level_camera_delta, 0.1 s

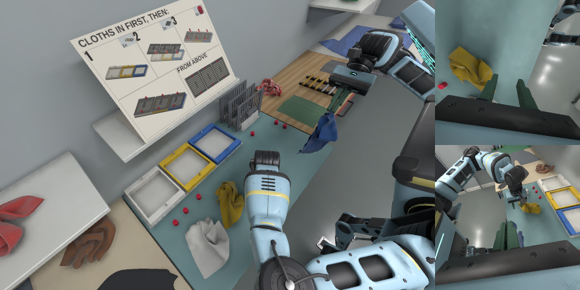R 323 418 478, -56 59 -58, -72 0 70, 3. L 102 688 329, 0 100 -1, 72 -1 -69, 40. Base. Camera 821, -7 76 65, 100 9 0

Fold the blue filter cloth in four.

R499499500499500502501 L500500500 B500500500
